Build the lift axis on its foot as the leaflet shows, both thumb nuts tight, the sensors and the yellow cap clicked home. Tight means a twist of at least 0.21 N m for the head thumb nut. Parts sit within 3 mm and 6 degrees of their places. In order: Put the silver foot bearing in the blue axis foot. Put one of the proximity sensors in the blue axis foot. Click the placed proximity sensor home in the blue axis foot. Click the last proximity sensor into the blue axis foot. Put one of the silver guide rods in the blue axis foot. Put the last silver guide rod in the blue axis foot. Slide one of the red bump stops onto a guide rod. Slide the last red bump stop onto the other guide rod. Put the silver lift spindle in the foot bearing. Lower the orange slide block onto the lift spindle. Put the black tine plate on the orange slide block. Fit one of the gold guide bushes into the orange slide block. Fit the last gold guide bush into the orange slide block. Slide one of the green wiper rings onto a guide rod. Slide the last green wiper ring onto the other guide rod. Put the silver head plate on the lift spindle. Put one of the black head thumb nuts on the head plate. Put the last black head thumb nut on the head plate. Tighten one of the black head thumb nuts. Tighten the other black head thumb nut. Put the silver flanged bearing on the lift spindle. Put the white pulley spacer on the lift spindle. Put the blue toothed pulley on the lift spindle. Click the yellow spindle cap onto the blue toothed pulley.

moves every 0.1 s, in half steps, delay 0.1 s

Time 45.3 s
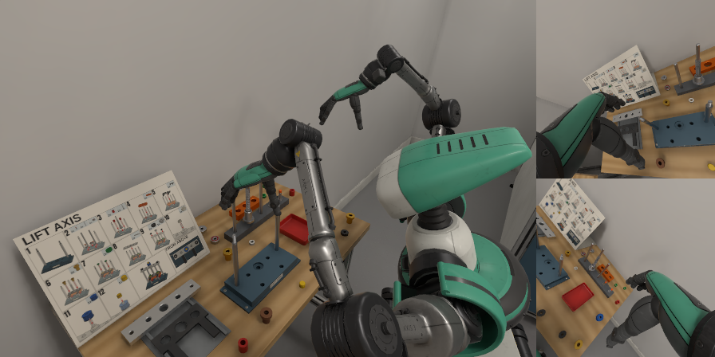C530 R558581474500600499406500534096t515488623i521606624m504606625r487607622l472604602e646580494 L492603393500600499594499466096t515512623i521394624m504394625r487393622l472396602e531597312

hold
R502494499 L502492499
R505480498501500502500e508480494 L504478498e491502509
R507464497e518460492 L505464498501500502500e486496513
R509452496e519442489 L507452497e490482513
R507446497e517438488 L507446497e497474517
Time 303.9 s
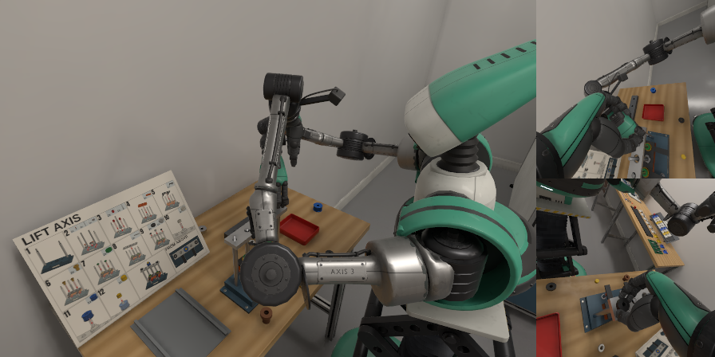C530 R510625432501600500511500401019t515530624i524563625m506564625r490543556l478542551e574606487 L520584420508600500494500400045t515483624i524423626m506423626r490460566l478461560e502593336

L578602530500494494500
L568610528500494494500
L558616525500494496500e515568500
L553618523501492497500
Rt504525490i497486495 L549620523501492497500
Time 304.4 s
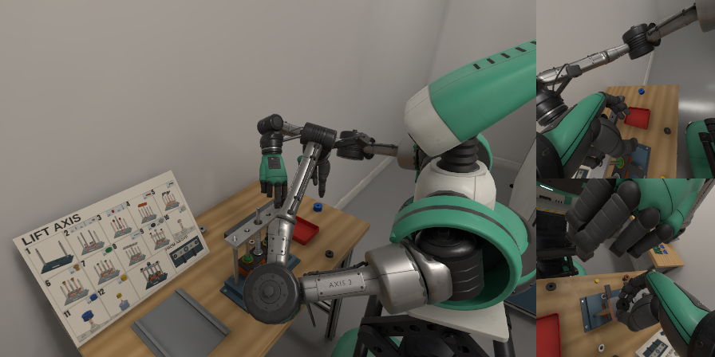C530 R510625432501600500511500401019t515530624i524563625m506564625r490543556l478542551e574606487 L539613427512599500500500400045t515483624i524423626m506423626r490460566l478461560e504608337

L543624521500494496500
L537626517500494496500
L532628515501492497500
L528628514501494497500
L523626512499494498500
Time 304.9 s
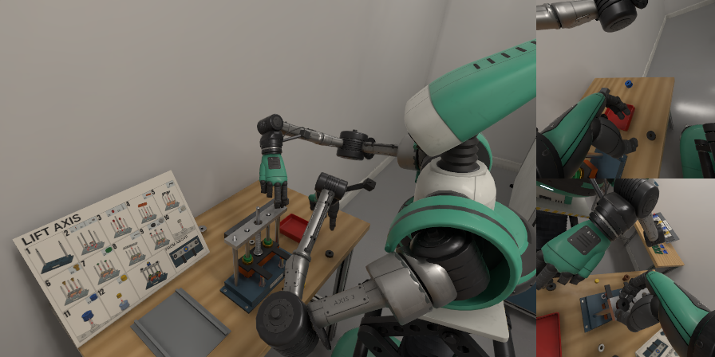C530 R510625432501600500511500401019t517530624i523564625m506564624r490543556l478542551e574606487 L551646431516599501506500400045t515483624i524423626m506423626r490460566l478461560e510625334

Rt501526490m500488495 L516612508500494500500
L510594504500494500500
L503568501
L500544500
L500522500
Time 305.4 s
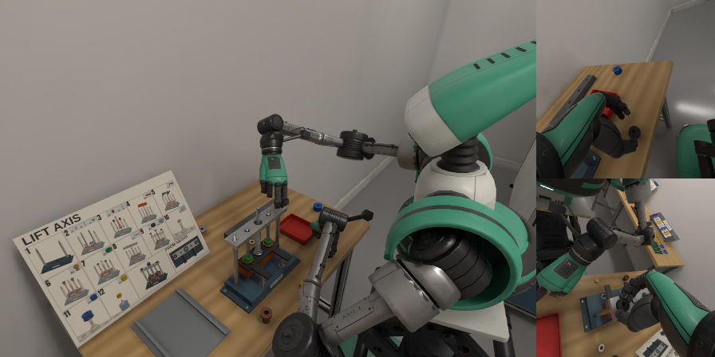C530 R510625432501600500511500401019t516530624i523564625m506564625r490543556l478542551e574606487 L554671433517598501510499400045t515483624i524423626m506423626r490460566l478461560e518636330

hold
L500500500
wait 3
Rt501525491
hold
hold
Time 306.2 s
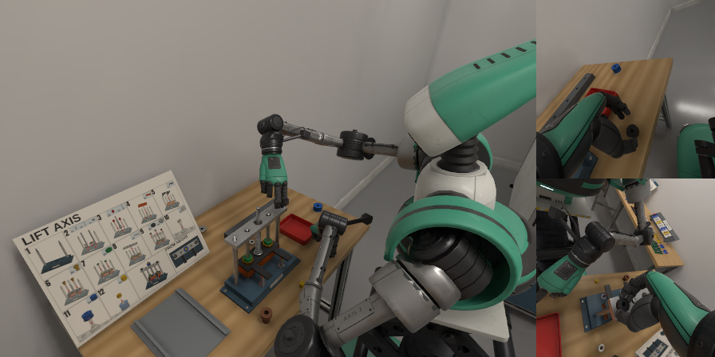C530 R510625432501600500511500401019t516530624i523564625m506564625r490543556l478542551e574606487 L554673433517599501510500400045t515483624i524423626m506423626r490460566l478461560e519637329

L498510496
L498522494502500499500
L500526496
L501524497
L499514498
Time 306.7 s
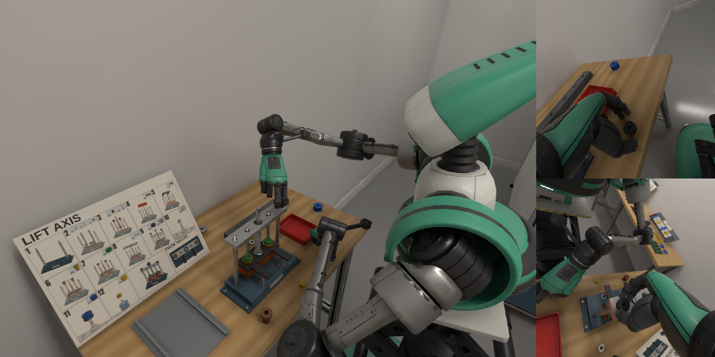C530 R510625432501600500511500401019t515529624i523563625m506564625r490543556l478542551e574606487 L554677432518598502510500400045t515483624i524423626m506423626r490460566l478461560e520638327

hold
L500500500
hold
Lt500497500i500503500m500503500
Lt500491500i500509500m500509500
Lt500488500i500512500m500513500
Lt500489500i500513500m500512500
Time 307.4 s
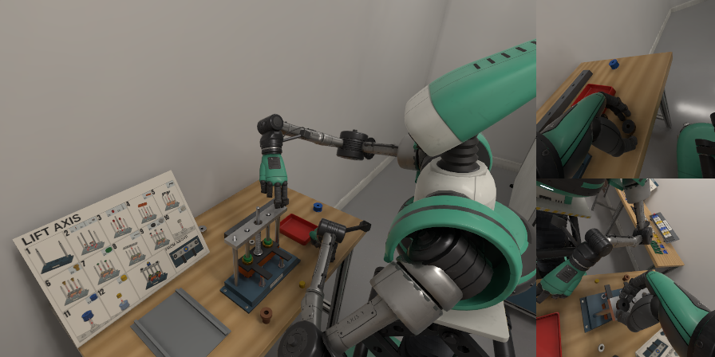C530 R510625432501600500511500401019t515529624i523563625m506564625r490543556l478542551e574606487 L554678432517598502510500400034t515478624i524429626m506429626r490460566l478461560e521638327

Lt500495500i500506500m500506500
Lt500500499i500501499m500501499
Lt501489497i499504498m500505497r500500498l501500498
Lt502478493i498509497m499510496r500500497
Lt503472490i498513496m499513495l501500497
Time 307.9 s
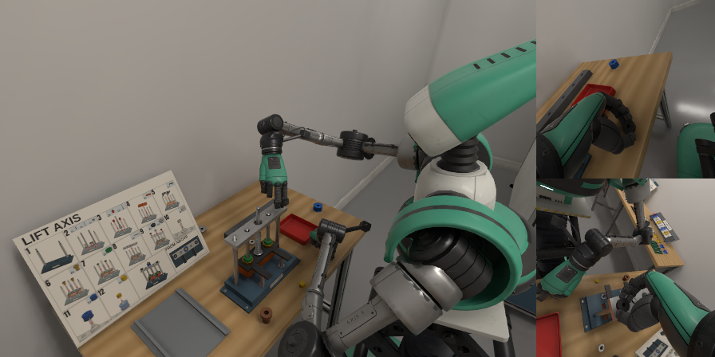C530 R510625432501600500511500401019t515529624i523563625m506564625r490543556l478542551e574606487 L554678432517598502510500400021t515472624i524436625m507436625r490460565l479461559e521638327

Lr500500497
Li498515495m500514494r500500497l500500497
Lr500500497
Lr500500497l500500498
L500496500r500500497l500499498
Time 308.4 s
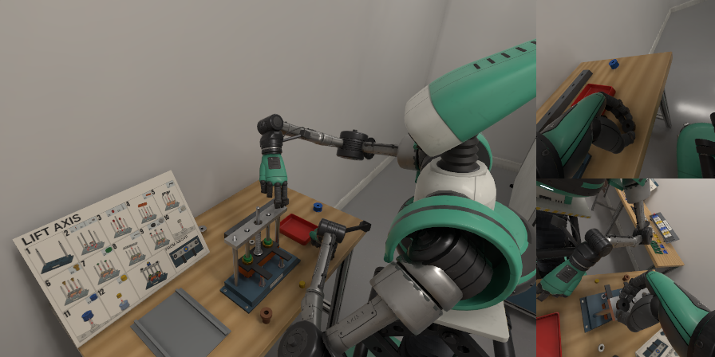C530 R510625432501600500511500401019t515529624i523563625m506564625r490543556l478542551e574606487 L554678432517598502510500400019t515470624i524436625m507437625r491460561l479460555e521638327

L500482500e491490504
L500464500i498514496r499499498l500499498
L498446501
L494432502
L487408501r500499499l500499499
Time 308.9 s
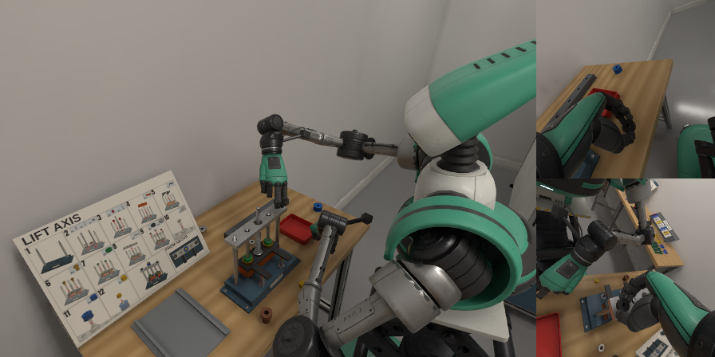C530 R510625432501600500511500401019t515529624i523563625m506564625r490543556l478542551e574606487 L554669432517598502510500400019t515470624i525437625m507437625r490459558l478459552e518636328

L482388499499500498500
L481376495
L478372490r500499499l500500499e464444522
L477372486
L474372480
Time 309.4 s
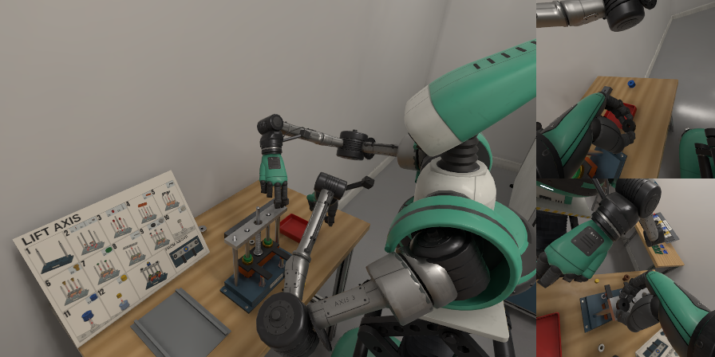C530 R510625432501600500511500401019t515529624i523563625m506564625r490543556l478542551e574606487 L548639431517598502510500401019t515470624i525437625m507437625r490458556l478458551e511625333

Rt501526490i499487495 L471374473
L467378464
L463384453
L454392443
L441410432
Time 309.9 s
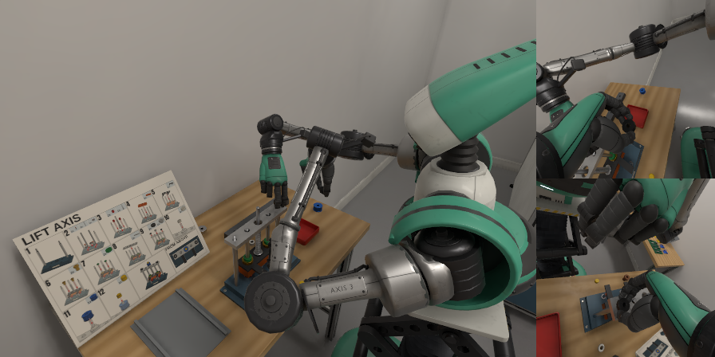C530 R510625432501600500511500401019t514530624i524563625m507564625r490543556l478542551e574606487 L539607422517599502511500401019t515470624i525437625m507437625r490458556l478458551e504610334

L427434420499502498500
L411468418
L398498423500500500500
Rt505525491 L390526436
L388544450
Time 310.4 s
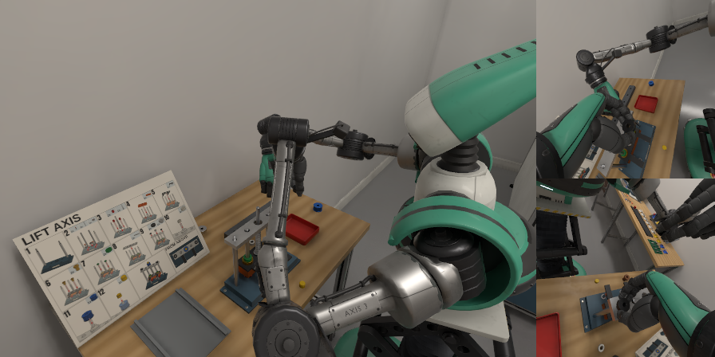C530 R510625432501600500511500401019t513530624i524562625m507564625r490543556l478542551e574606487 L517597402517598502510501401019t515470624i525437625m507437625r490458556l478458551e507606317

L388554465
L389558478
L398554491
L412546498
L436536503
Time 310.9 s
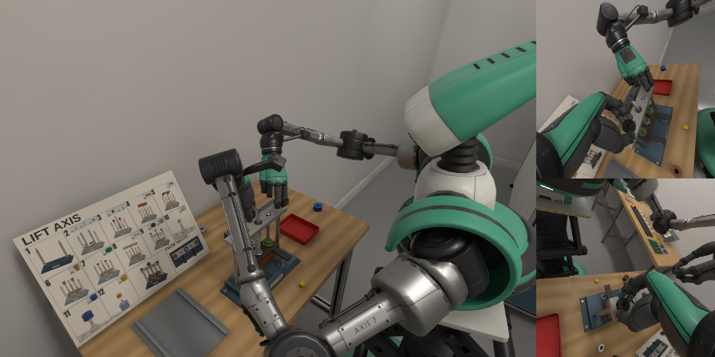C530 R510625432501600500511500401019t515530624i524563625m507564625r490543556l478542551e574606487 L488611396518598502510500400019t515470624i525437625m507437625r490458556l478458551e511611310

L457530505
L478526505
L494526502
L500518500
hold
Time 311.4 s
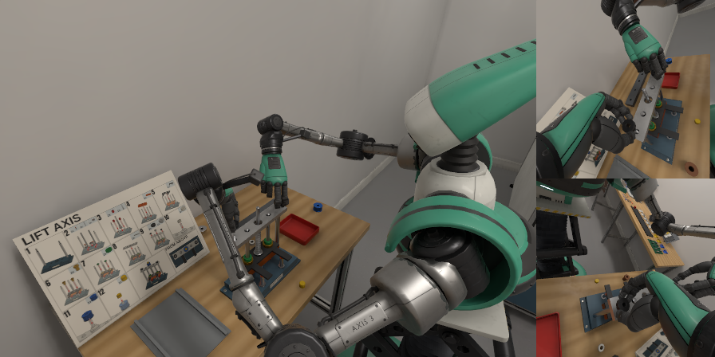C530 R510625432501600500511500401019t515530624i524563625m507564625r490543556l478542551e574606487 L480618396518598502510500400019t515470624i525437625m507437625r490458556l478458551e511613312

hold
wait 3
Rt505526491
hold
hold
L501512502e503498492
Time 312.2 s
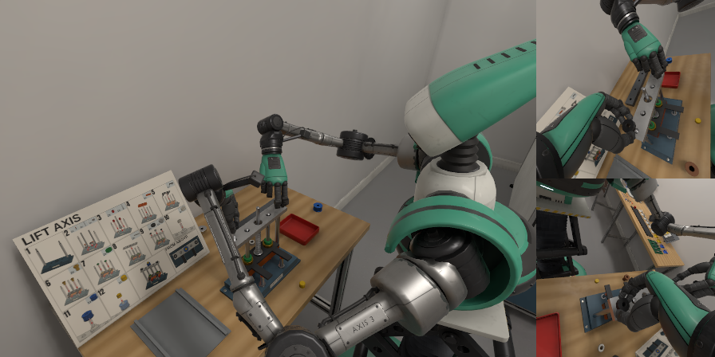C530 R510625432501600500511500401019t516530624i524563625m507564625r490543556l478542551e574606487 L480619396517598502510500401019t515470624i525437625m507437625r490458556l478458551e511614312

L502526504
L501528502t504474491i496514495m499513495r500499500
L500524500
L500518500
L502514499
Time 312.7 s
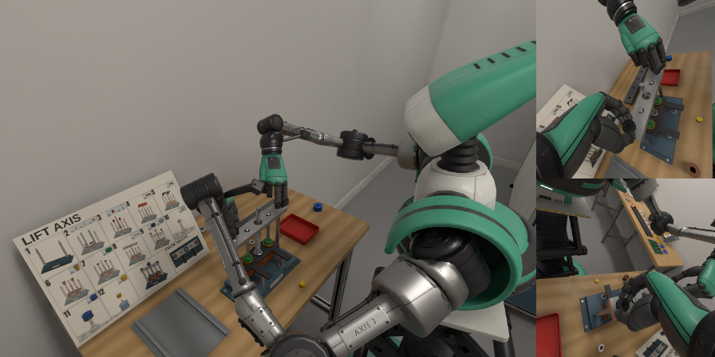C530 R510625432501600500511500401019t517530624i524563625m507564625r490543556l478542551e574606487 L480624397518598502510500401019t516471624i523436625m507437625r490457556l478458551e513615310

Rt502526490 L502508499t502475490m499512495
hold
Lt501476491i499514495m500511495
Lt501475491i499515495m500512495
Lt501474490
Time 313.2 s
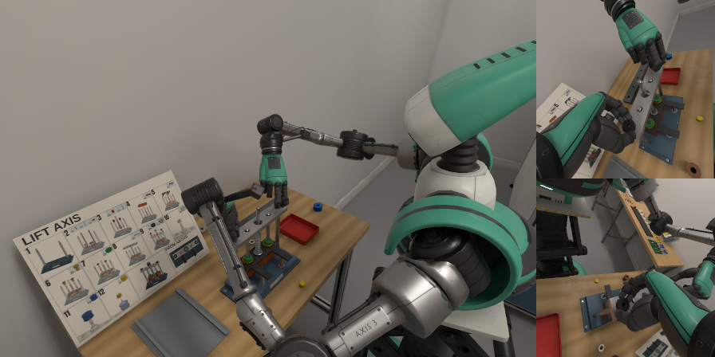C530 R510625432501600500511500401019t516530624i524563625m507564625r490543556l478542551e574606487 L480626397517598502510500400019t517471624i523436626m506437625r490457556l478458551e513615309

Le498476486
L500498500e497454473
L500496500e498446470
Le500448474
Lt502475491i497514495e501450478
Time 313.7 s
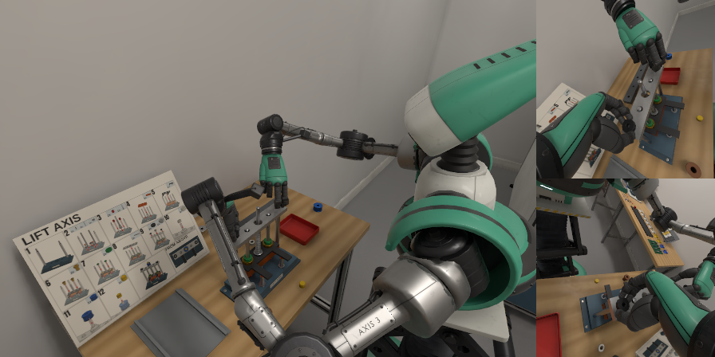C530 R510625432501600500511500401019t516530624i524563625m507564625r490543556l478542551e574606487 L480626397518598502510500400019t515470624i525437625m506437625r490457556l478458551e512608305

L500498500e501454482
L500498500501500502500e501456487
L500498500e501458491
Le501458493
Le503460492
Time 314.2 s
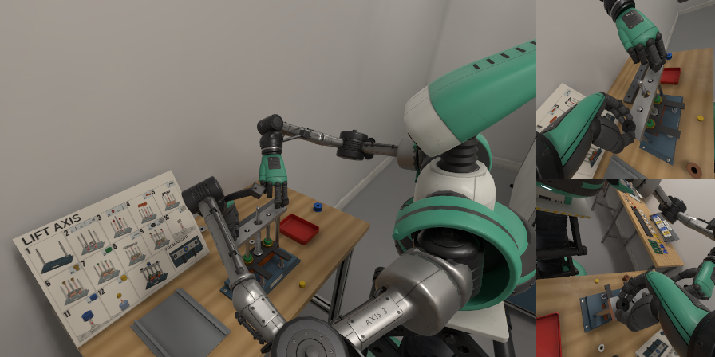C530 R510625432501600500511500401019t516530624i524563625m507564625r490543556l478542551e574606487 L480626397517598502510500400019t515471624i524437625m506437625r490457556l478458551e513595301

Le504460494
L501498502e503462497
Le505464496
Le504466498
Le503464501
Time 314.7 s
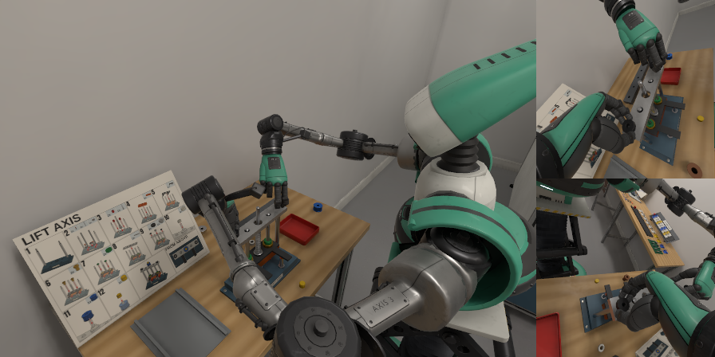C530 R510625432501600500511500401019t516530624i524563625m507564625r490543556l478542551e574606487 L480626397518598502510500401019t515471624i524437625m506437625r490457556l478458551e513585300

Le503462501
Re500496500 Le506460504
Le508458503
Le505464507
hold
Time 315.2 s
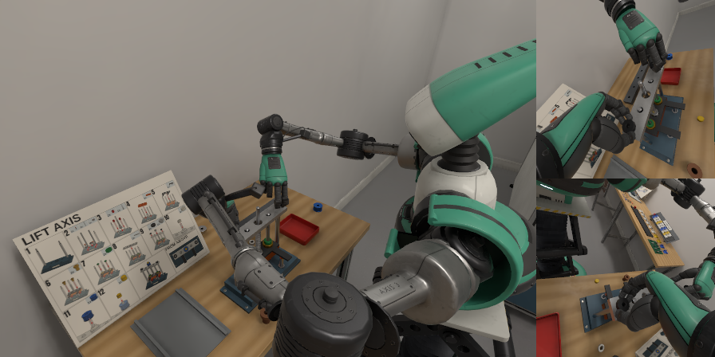C530 R510625432501600500511500401019t516530624i524563625m507564625r490543556l478542551e574605487 L480626397518598502510500401019t515471624i524437625m506437625r490457556l478458551e515575300

L500498500
hold
hold
hold
Re505484511
